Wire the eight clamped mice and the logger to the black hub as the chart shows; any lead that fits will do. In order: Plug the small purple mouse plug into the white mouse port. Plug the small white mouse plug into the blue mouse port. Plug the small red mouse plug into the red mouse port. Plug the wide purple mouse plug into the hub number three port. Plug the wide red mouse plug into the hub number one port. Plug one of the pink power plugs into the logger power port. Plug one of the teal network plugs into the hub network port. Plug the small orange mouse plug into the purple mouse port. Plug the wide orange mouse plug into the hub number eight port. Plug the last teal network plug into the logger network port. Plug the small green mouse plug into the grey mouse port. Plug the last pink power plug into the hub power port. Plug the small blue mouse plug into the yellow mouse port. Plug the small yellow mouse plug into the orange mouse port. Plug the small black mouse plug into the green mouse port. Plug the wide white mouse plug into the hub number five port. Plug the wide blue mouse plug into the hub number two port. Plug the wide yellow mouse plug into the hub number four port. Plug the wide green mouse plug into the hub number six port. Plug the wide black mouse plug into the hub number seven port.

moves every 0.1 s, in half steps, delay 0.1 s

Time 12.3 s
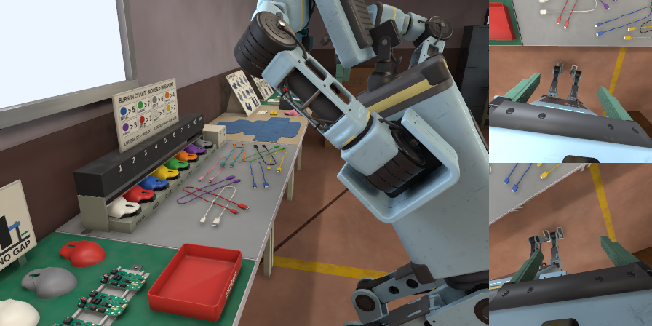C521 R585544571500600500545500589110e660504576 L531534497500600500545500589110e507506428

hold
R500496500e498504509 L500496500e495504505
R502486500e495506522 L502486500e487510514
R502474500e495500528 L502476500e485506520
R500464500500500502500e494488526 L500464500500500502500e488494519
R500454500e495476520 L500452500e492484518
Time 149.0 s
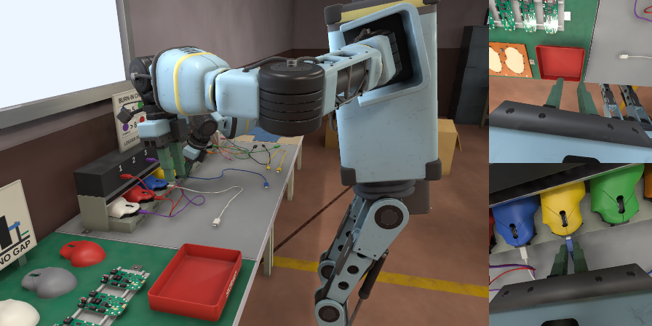C521 R439620542460591511525500597011e529565570 L460573423514599494540500592028e514523380

R498502499
hold
hold
hold
R498500500500500500500
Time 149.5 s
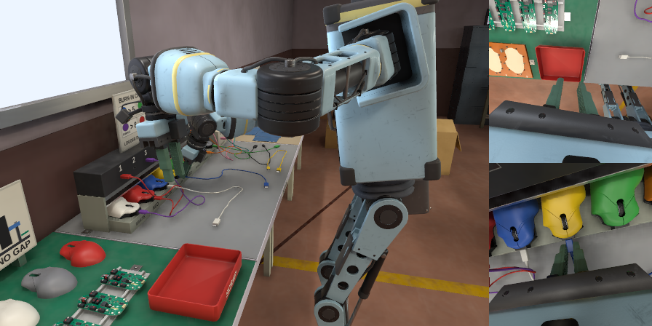C521 R439620542460591511525499597011e529565571 L459573423514599494540500592028e514523380

hold
hold
hold
R500500500
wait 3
R500500500500500500514
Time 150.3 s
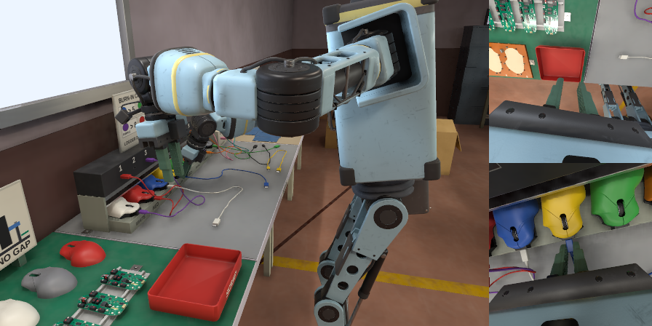C521 R439620542460591511525499597011e530565571 L459573423514599494540500592028e514523380

hold
hold
hold
hold
R504482499
R508454498
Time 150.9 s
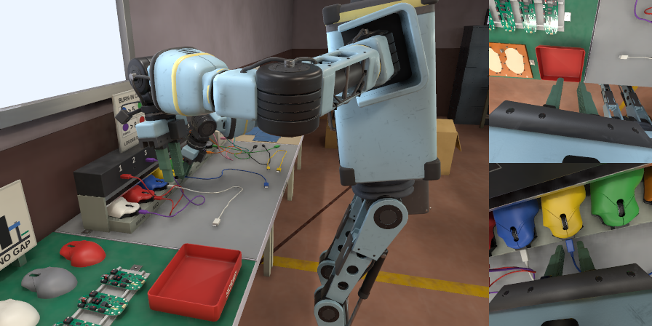C521 R439619542460591511525499597025e530565571 L459573423514599494540500592028e514523380

R522436505498492500500
R545432515498478500500
R567446530500464500500
R586476546500446500500
R600504560500432500500e578522631
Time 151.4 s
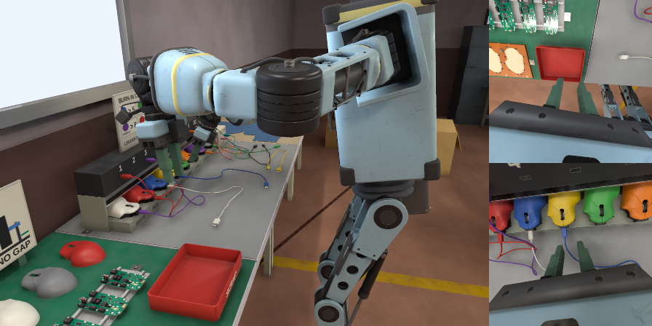C521 R453604548457590500499500600025e538571590 L459573423514599494540500592028e514523380

R607516564500426500500
R609516563500424498500
R608516561500424498500
R606516562500424498500
R607518564498422499500
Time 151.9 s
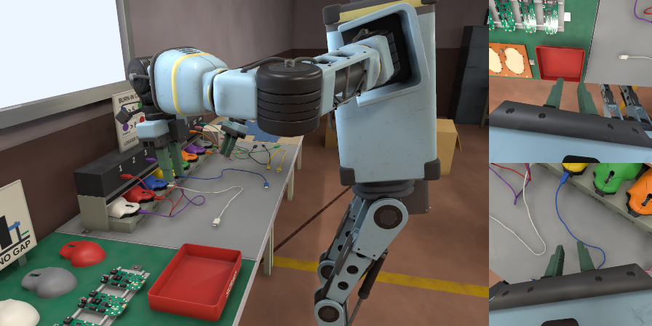C521 R481608564468591474436499577025e562569622 L459573423514599494540500592028e514523380

R607516564498424500500
R607516564498424500500
R607516564500424498500
R606520562500426498500
R592526553498436499500
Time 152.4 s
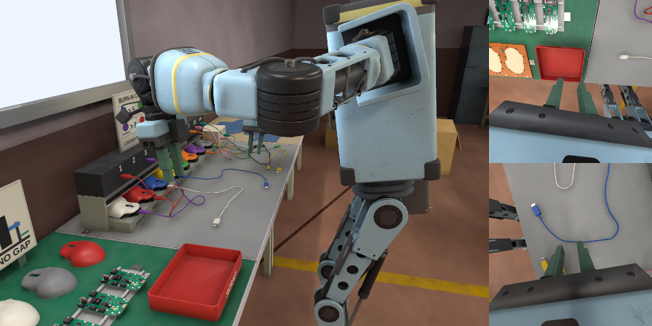C521 R510612580492591459402500518025e582556639 L459573423514599494540500592028e514523380

R563536538498456499500
R532538521500476500500
R512524507
hold
hold
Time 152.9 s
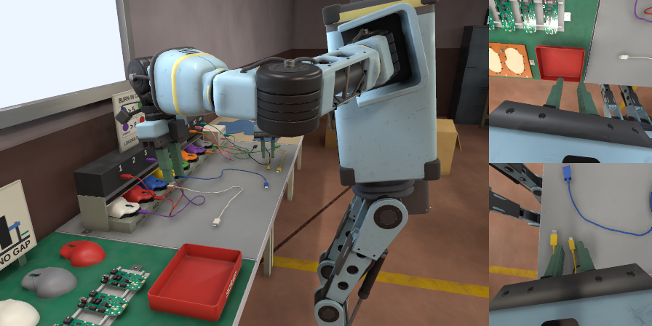C521 R519619586502590457400500496025e586554640 L459573423514599494540500592028e514523380

R500520498502502500500
R500538498504504499500
R501546498
R500542500502502500500
R500536500
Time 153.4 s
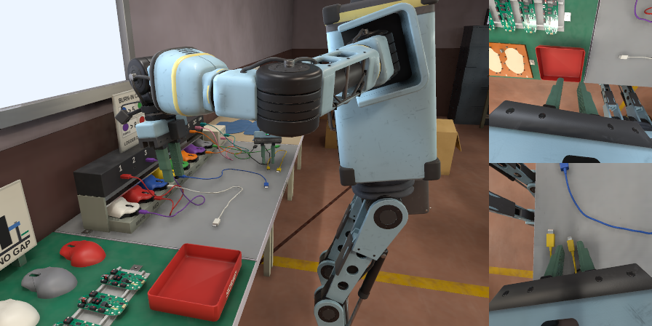C521 R519627585501591459400501498025e586558638 L459573423514599494540500592028e514523380

R500524500
R500512500
hold
R500506500502500500500
hold
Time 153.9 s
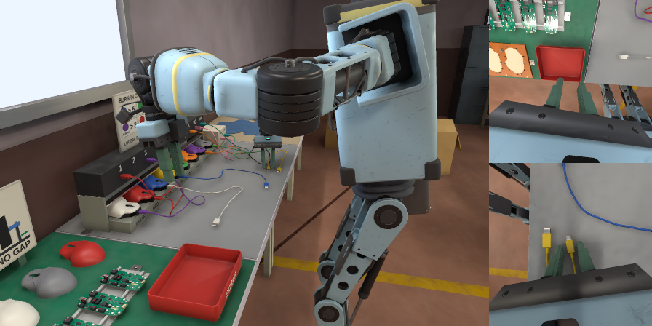C521 R519630585501591459400500498025e586559637 L459573422514599494540500592028e514523380

hold
R500506500500500500475
hold
hold
hold
R501502498
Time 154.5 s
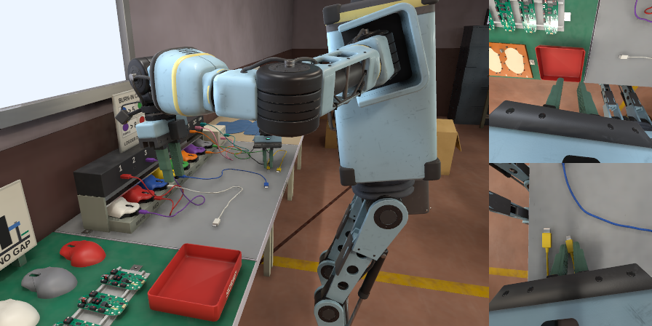C521 R519630586501591460400500498012e586559638 L459573423514599494540500592028e514523380

R500480500
R496452499500506498500
R469430500500528500500
R444430498500554500500
R425444496498572500500
